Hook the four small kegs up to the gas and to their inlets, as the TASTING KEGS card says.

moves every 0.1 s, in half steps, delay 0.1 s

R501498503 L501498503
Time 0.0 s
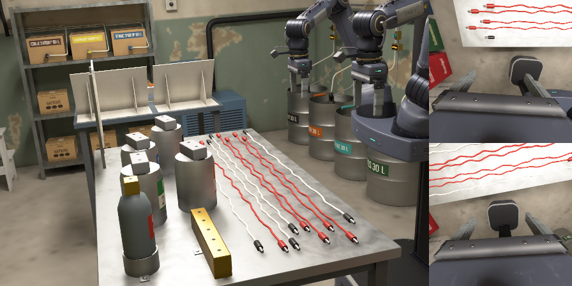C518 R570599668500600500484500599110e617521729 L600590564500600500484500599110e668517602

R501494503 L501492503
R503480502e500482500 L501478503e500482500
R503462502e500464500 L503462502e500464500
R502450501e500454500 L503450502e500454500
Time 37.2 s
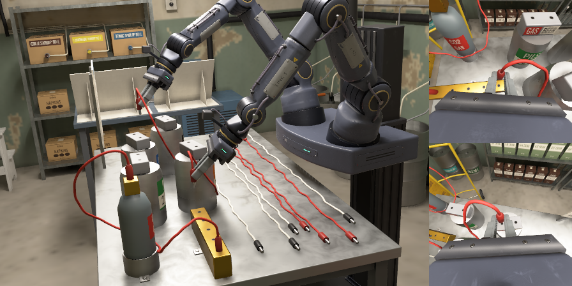C518 R433588615439572466451499587015e521513683 L477625545430571495493500600015e567521551

R498552499 L506552501499500502500
R502540501 L503536502
R503528502 L503524502
R503514504 L503514502
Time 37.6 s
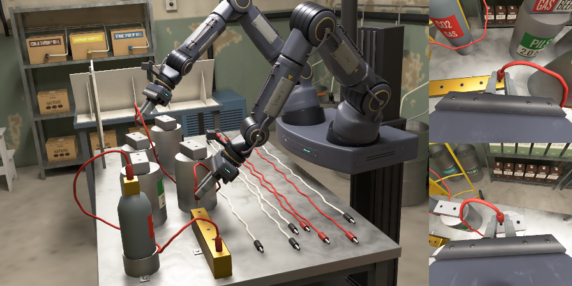C518 R431600614438570466451500587015e518516676 L479637545429570495493500600015e560528549

R502506501
R502502501 L502500501
hold
hold
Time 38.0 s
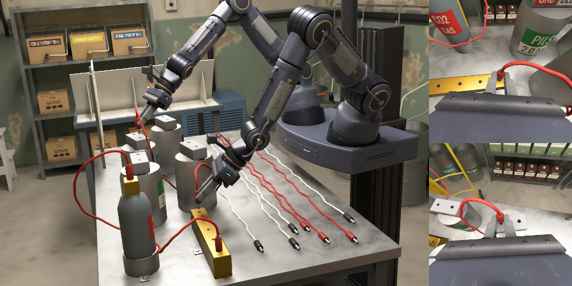C518 R431603614438571466451500587015e518516675 L479639545429570495493501600015e559529549

hold
hold
hold
hold
L501498503
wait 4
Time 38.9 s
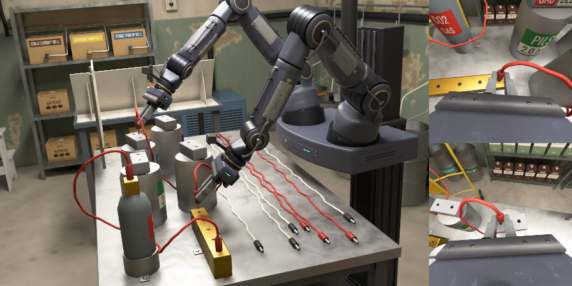C518 R431603615438571466451500587015e518516675 L479639545429571495493500600015e558529549

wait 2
R504500500 L502500501
R504502500 L503502499501500498500
R504506500497500501500 L503506499
R504508500 L503506499
R504508500 L502508501
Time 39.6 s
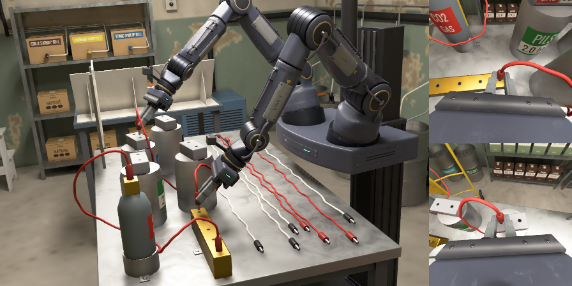C518 R431604614438570465451500587015e518516674 L479640545430571495493500600015e558530548

R502508501 L502508501
R502508501 L501508503
R502508501 L502506501
R502510501 L502506501
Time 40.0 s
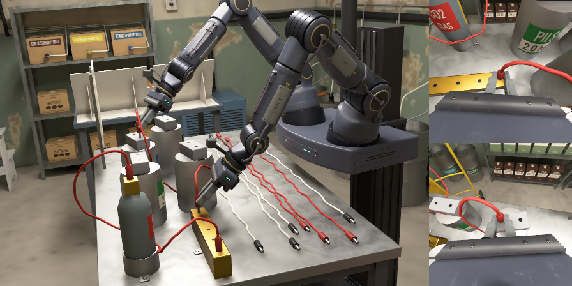C518 R431606614438570465451501587015e518517672 L479642545430571495493500600015e557531548

R502510501 L502508501
R502508501 L500508500
R502508501 L500508500
R502508501 L500508500
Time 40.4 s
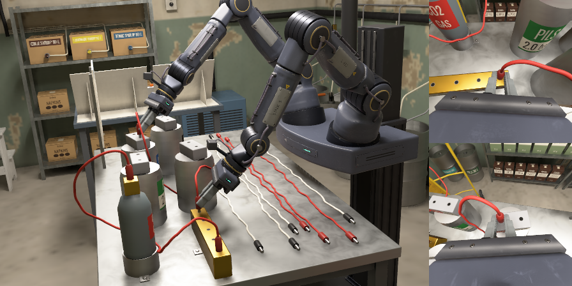C518 R431607614438570465451501587015e518517671 L479643545430571495493500600015e557532548

hold
hold
hold
R502508501501500498500 L500506500
R502514501 L502512501
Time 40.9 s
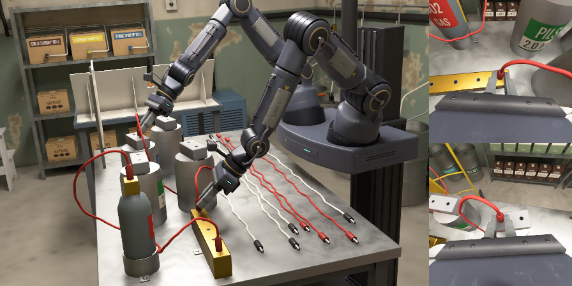C518 R431608614438570465451501587015e518517670 L479644545430571495493500600015e556533547

R502520501 L502516501
R502524501501500498500 L502522501501500498500
R502528501 L502526501
R502528501 L502524501
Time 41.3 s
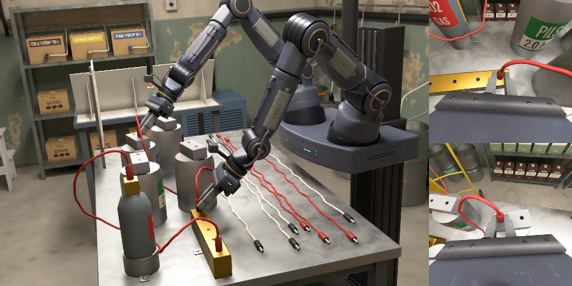C518 R431610614437569465451501587015e517518668 L479646545429570495493500600015e555534547

R502514501 L502512501
R502504501 L502504501500500496500
R502500501 L502500501
R502496501501500498500 L502498501
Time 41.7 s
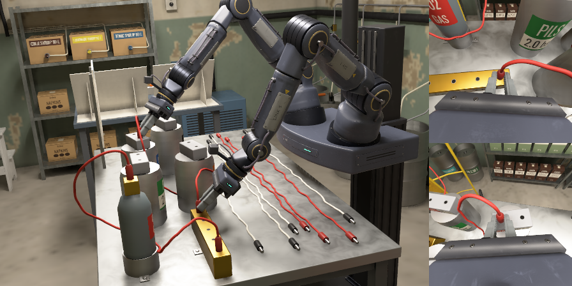C518 R431610614438570465451501587015e517518668 L479646545429570495493500600015e555535547

L502496501
hold
hold
R502496501499500502514 L502496501499500502514
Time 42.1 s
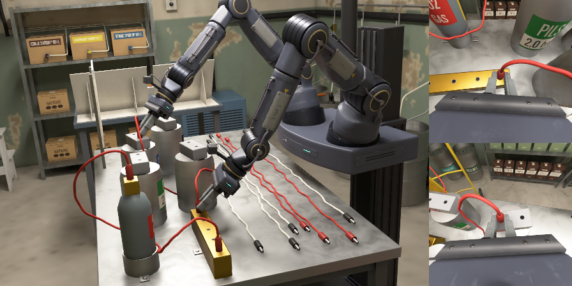C518 R431610614438571465451501587015e517518669 L479646545430571495493500600015e555534547

R502496501499500502510 L502496501499500502510
hold
hold
hold
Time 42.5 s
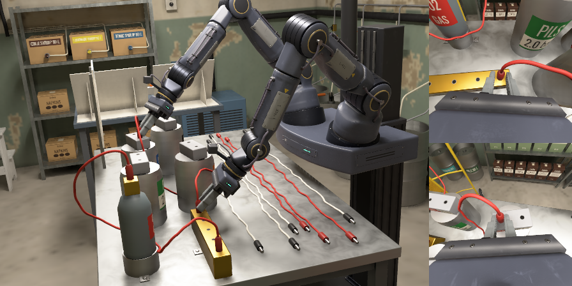C518 R431610614438570465451501587015e517518669 L479646545429571495493500600029e555534547

hold
R503498502
hold
R507498504 L506498501
R514496508 L514496503
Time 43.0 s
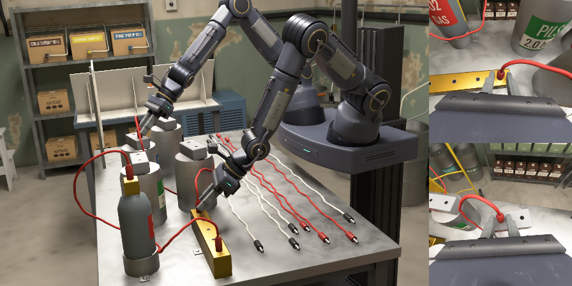C518 R431610614438570465451501587025e517518669 L479646545429571495493500600025e555534547

R529488514503498499500 L528488504499502497500
R547480522506496497500 L541480505497504494500
R568468527512492495500 L548472504492508489500
R585460529520488493500 L550468505488512484500
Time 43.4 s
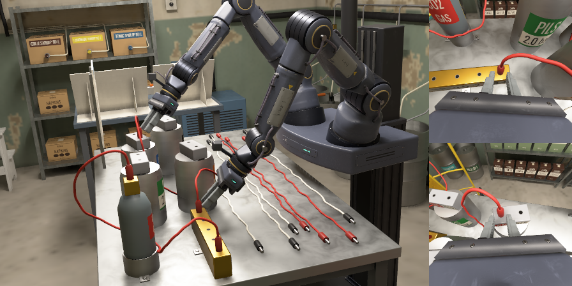C518 R437608617439571466450499587025e521514671 L484644545431572495494501600025e558530547

R593458534526484490500 L550462505484516480500
R593462543530480487500 L549460502481520476500
R584476559531480485500 L548462504482520474500
R572492572531480485500 L547466501483520472500
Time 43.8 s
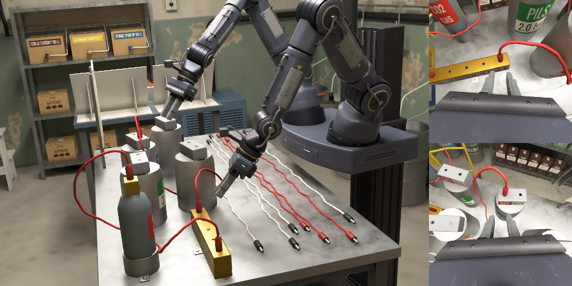C518 R455600624447580472441489580025e531507686 L494637546441580494506512599025e566520553

R562510590531480485500 L552472502482520471500
R552522603532478484500 L556482499481522473500
R546528611531480485500 L559496497481522473500
R545530612533480486500 L564506492481520473500
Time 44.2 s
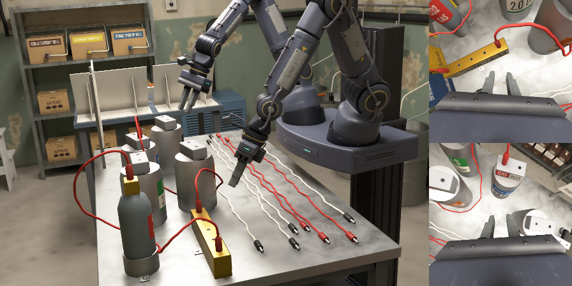C518 R468601641459590484428479566025e538505697 L505631546456589491524522595025e573513559

R546528611533480486500 L566508493482520474500
R546528611531480485500 L566510493482520474500
R547532613531480485500 L567510492481520473500
R545536608533480486500 L566510493481520473500
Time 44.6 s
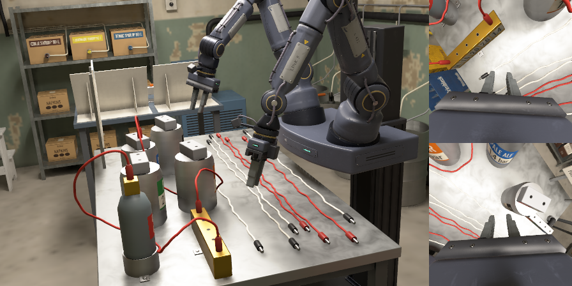C518 R477607664470595500417474549025e544504704 L518633544472595484543528586025e574510564

R544540605532480488500 L567510492481520473500e491496525
R545544603532480488500 L568510490481520473500e488498525
R545546603533480486500 L568508490481520473500e484498532
R546548602533480486500 L567508492481520473500
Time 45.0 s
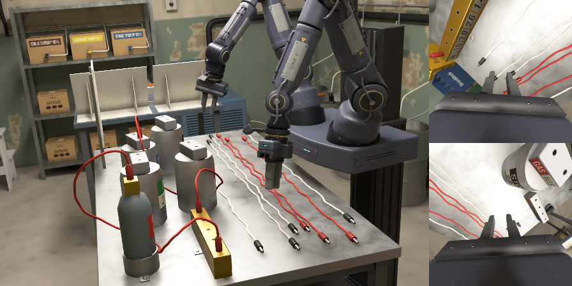C518 R487615686477596518409473530025e546504707 L532635542487595473560529574025e572509570

R546550602531482485500 L567508492481522473500
R544548601530482487500 L565508491481520473500
R544546601532480488500 L563510490481520473500
R544546601532480488500 L559512489481520473500
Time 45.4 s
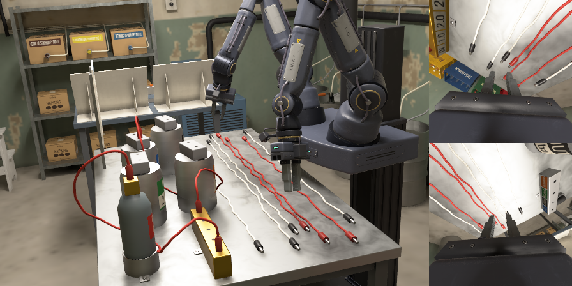C518 R496626708484592536403478511025e542505706 L545637540500592461576525560025e567509579

R540548596530480487500e435530498 L548520488481520473500
R534552586529480489500 L536530486482520474500
R526558572529482489500 L526540482481520473500
R514560553526484490500 L515546481481520473500
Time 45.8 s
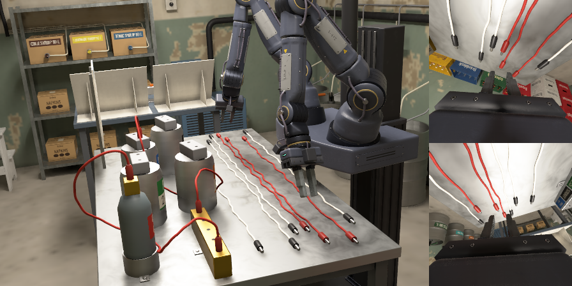C518 R504636728485583553401487492025e528511706 L555641538510585448588516545025e553518593

R505564540524486490500 L511548481482520474500
R500562528520486493500 L508544482485518478500
R500550516516490495500 L508536486487514481500
R500532509511494497500 L505524491491510488500
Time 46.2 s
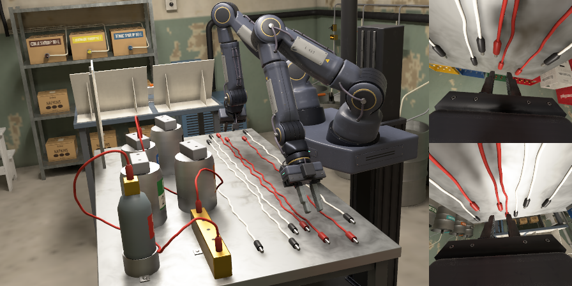C518 R506650737485574565402497480025e507528704 L557651534517575436595504530025e537540611

R500516504506496497500 L504512493497506494500
R502506501503498499500
L503502499500500500500
hold
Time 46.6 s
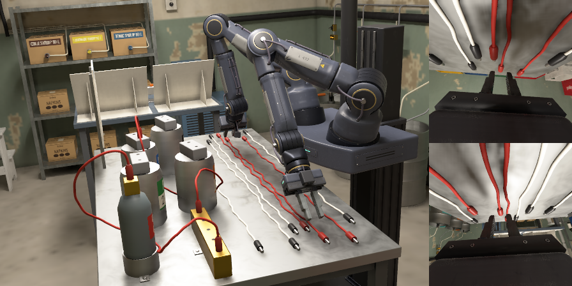C518 R505655738484571568403500477025e501536703 L557654532518571432597499525025e534547614

L503500499
hold
hold
R501496498 L504500497
L505500496
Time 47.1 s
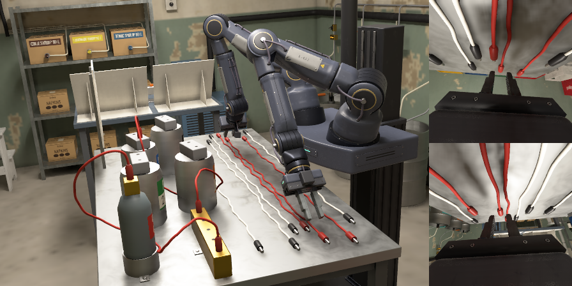C518 R505655738484571568403500477025e501536703 L557654532518571432597500525025e534548614

hold
hold
hold
R504504509502498501497 L506506490e493516501
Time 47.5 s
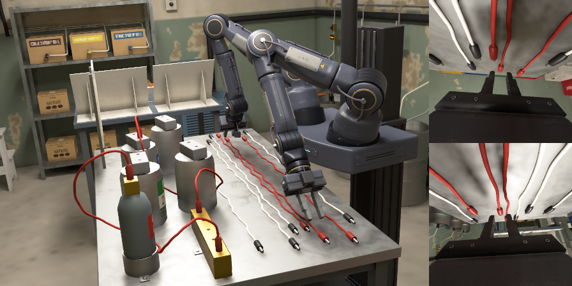C518 R505654738484571568403500477025e501536703 L558654532518571432597500526025e534548614

R503512520 L509514480e486516476
R499518527500498500507 L513520473
R496520528 L509522471499502502500
R496520528 L509522471
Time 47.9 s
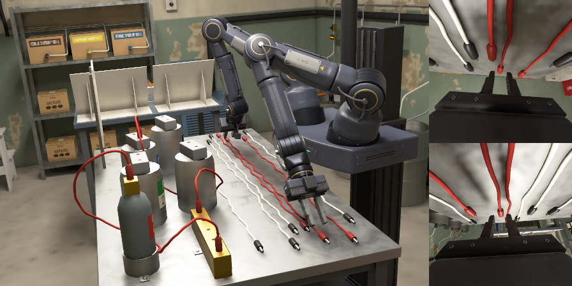C518 R505657742483571568403500476025e500539705 L559657528518571432597499526025e532551609

R497520526 L507522474
R497518521 L507518479
R498512515 L506512485
R500506509 L505508491
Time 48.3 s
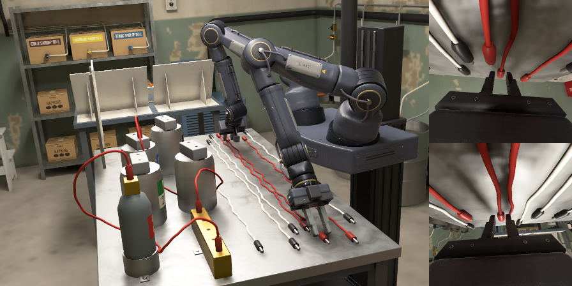C518 R504662748483571568403500476022e499543709 L560662523518570431597500525025e529552596

R501504503 L505506496
hold
hold
hold
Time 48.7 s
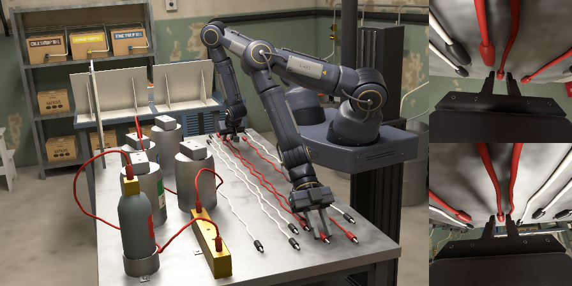C518 R504662748482571569403500476022e498544710 L561663522517570431597500525025e529553594

R502502501500500500478 L501498498500500500475
hold
hold
hold
hold
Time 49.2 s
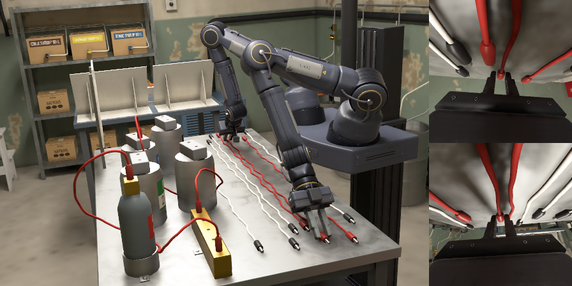C518 R504662748482571569403499475016e498544710 L560663522517570431597500525016e529553594

hold
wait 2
R503490495 L502488505502498501500
R503478490498502499500 L500474512
R507456483495504502500 L497456517503496506500e522456535
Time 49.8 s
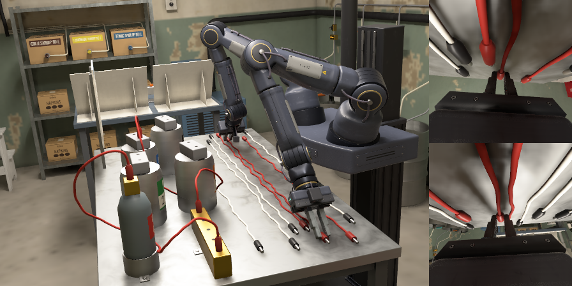C518 R504662748482571569403500476015e499544709 L560662522518571431597500525015e529552594

R508440477490508506500 L497444521508492511500e532438541
R510430474484512507500 L496434523514486517500
R509428475479514509500 L496430523516482520500
R507428476477516512500 L493432524516480525500
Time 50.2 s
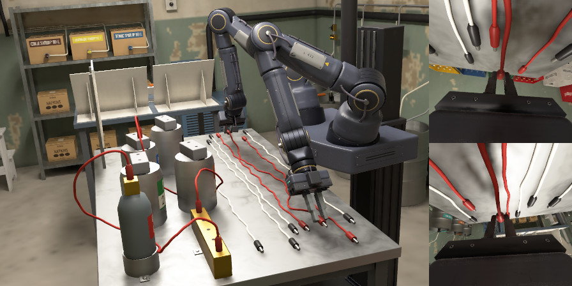C518 R505651744484575564402495481015e509529708 L559651527516575436595506531015e536540602

R504430477477518512500 L487434523517480528500
R496432475475518511500 L481436517519480527500
R490432474475518511500 L478436511520480525500
R481430473475518511500 L468436507519480527500
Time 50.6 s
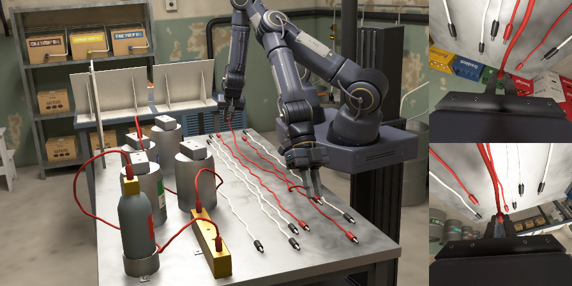C518 R505636739484583553401485495015e532511709 L556636531509585449587518546015e544534619

R477430476474518513500 L462434506519478527500
R474432476475518511500 L461436504518478526500
R473432475474518510500 L460436503519478527500
R473432474474518510500 L458438502519480527500
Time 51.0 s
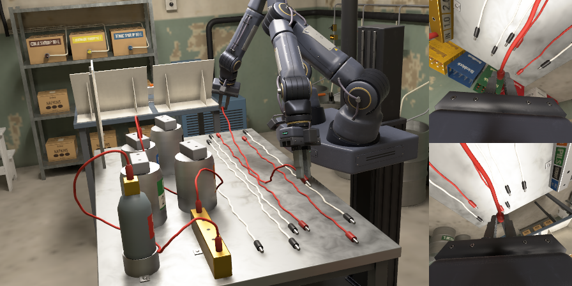C518 R500621734482590540404476511015e554503711 L549623533499592462575526561015e550529623

R474430472474518513500 L455438502519480527500
R474432472474518513500 L451444502519480527500
R473436471474518513500 L443454500519480527500
R468442464475518511500 L435466498519480527500
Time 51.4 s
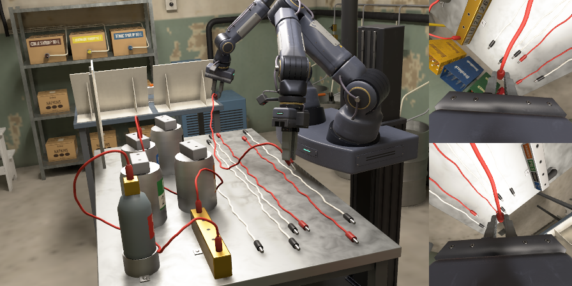C518 R494607728478594525408472529015e567503713 L539610534486596474559529575015e555523621

R466450454475516511500 L429474497518480526500
R462458444473518512500 L422478495518478529500
R463464440474518513500 L422480495518480529500
R460468436475518511500 L422480495518480529500
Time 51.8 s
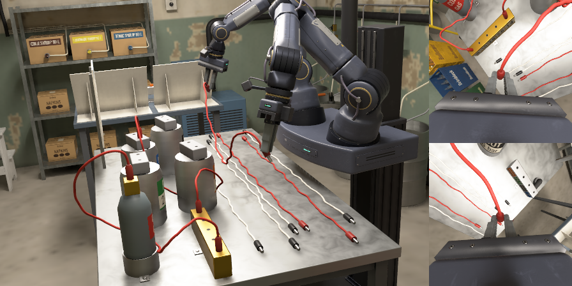C518 R486597719472596510416471545015e571503714 L524604534471594484541528587015e554521615

R460468432474518513500 L421480494519480527500
R461470435474516513500 L421480494519480527500
R461468435474516513500 L421480494518478529500
R460466436475518511500 L423480494518478529500
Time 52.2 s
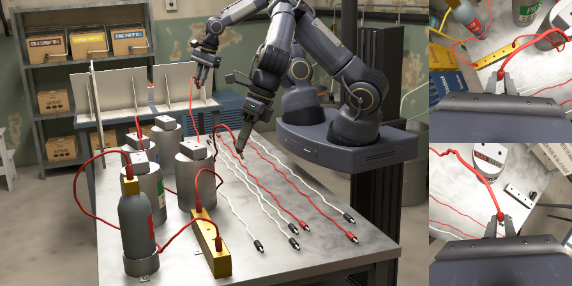C518 R477590706464593497425473561015e569503715 L506600533456589491523521595015e553520608

R458466435474518513500 L423478494517480528500
R458468435474518513500 L423478494517480528500
R460470436474518513500 L425484495518480526500
R459472434474518513500 L439502494517482523500
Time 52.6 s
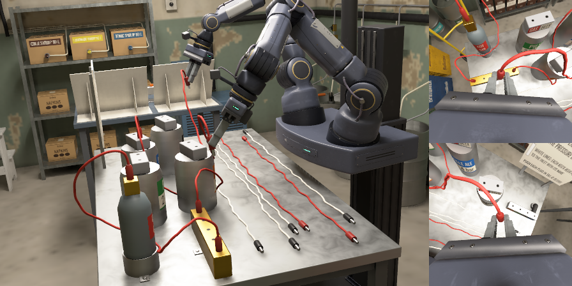C518 R468584692455588486436479574015e566503714 L489596532440580494505511599015e551521603

R458478433473518512500 L456524496513486519500e479520481
R455488429472518514500 L476556498507492513500e472526484
R453498428472518514500 L495584502503496506500e467534481
R458518435474518513500 L508602502e462540478
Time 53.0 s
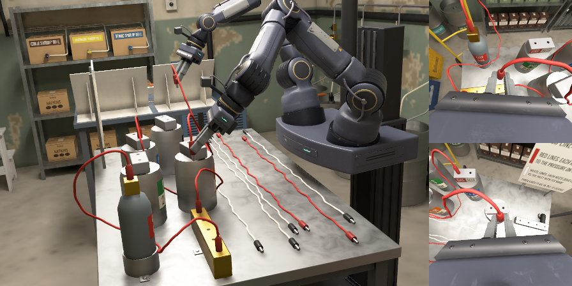C518 R458580679445580477449490585015e560503712 L479601531431572495494501600015e547525599

R467540449480514512500 L517608503e459548479
R480562466486510508500 L519608504e459556479
R492578482 L516602504e461560480
R500576496497502501500 L512584502e466554483
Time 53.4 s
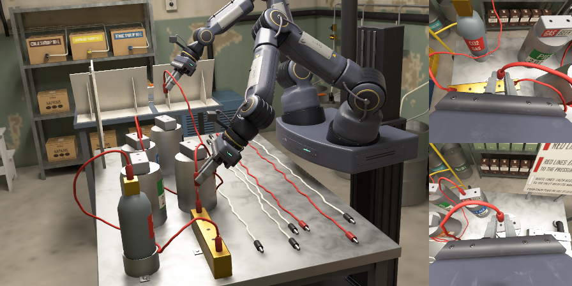C518 R450587667436572471458499591015e549503708 L481623531430571495493501600015e538534595

R503566499 L508568502e472548484
R503544502 L504544500e483534490
R504526500 L502524501
R504510500 L503508499
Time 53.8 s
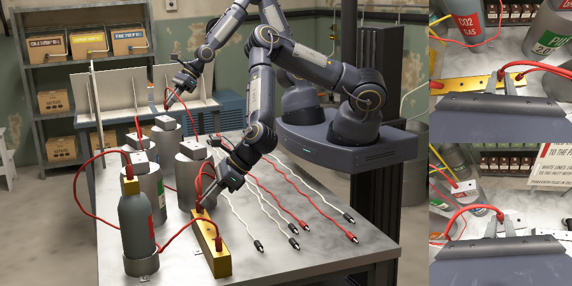C518 R449601666436571471459500591015e540506706 L482638532430571494493501600015e533544592

hold
hold
hold
L502498501
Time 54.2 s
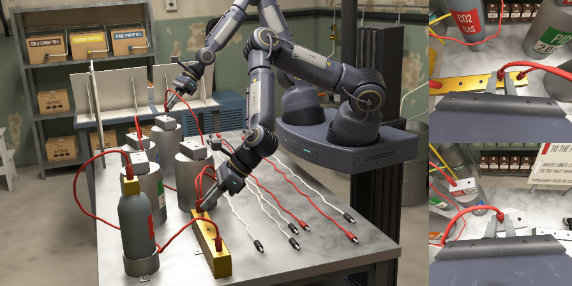C518 R450603667436571471459500591015e539506706 L482639532430571494493501600015e532545592

hold
L501498503
hold
hold
hold
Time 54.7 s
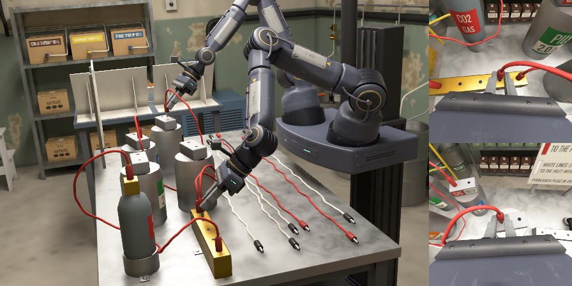C518 R450603667436571471459500591015e539506706 L482639532430571494493501600015e532545592

L503500502502500501500
R503502499 L504502500
R503506499499500502500 L504506500
R503508499 L504508500
R502508501 L502508501
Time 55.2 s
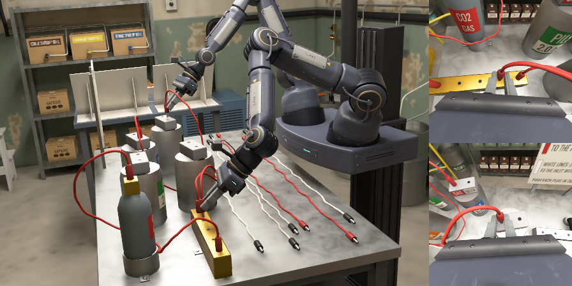C518 R450604666436571471459500591015e539507706 L482640532430571495493500600015e532545592

R503508502 L503508499
R503508499 L503508499
R503506499 L503508499
R503506499 L503508499
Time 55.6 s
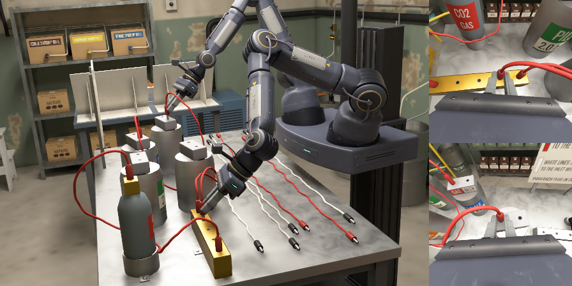C518 R450606667435571471459500591015e537507706 L482642532430571495493500600015e532546591

R503508499 L503510499
R503508499 L502508501
R503508499 L502508501
R503508499 L502508501
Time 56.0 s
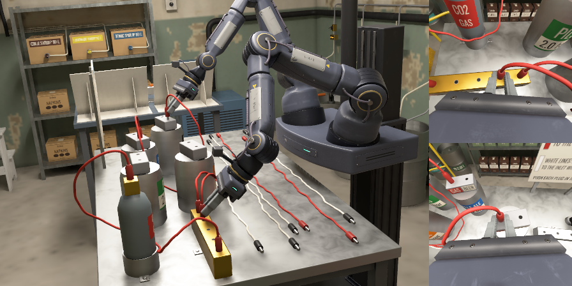C518 R450607667435570471459500591015e536508706 L482644532430571495493500600015e531548591

hold
hold
hold
hold
R503506499 L502508501
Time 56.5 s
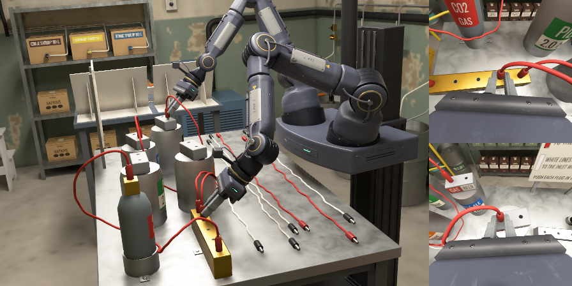C518 R450608667435570471459500591015e535508706 L482645532430571495493500600015e531548591

R503512499501500498500 L502514501
R503516499 L502518501501500498500e492518502
R503520499 L502522501
R503522499 L502526501
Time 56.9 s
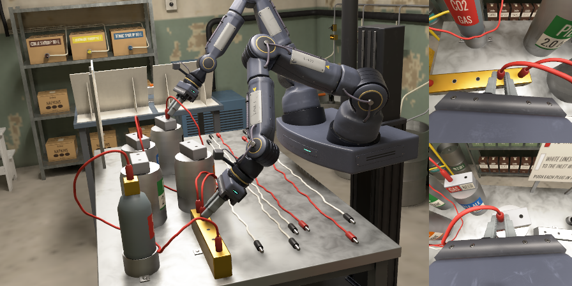C518 R450609667435570471459500591015e534508706 L482646532429571495493500600015e530550591

R503522499500500496500 L502522501
R503510499 L502514501
R503504499502500497500 L502506501
R503500499 L502500501
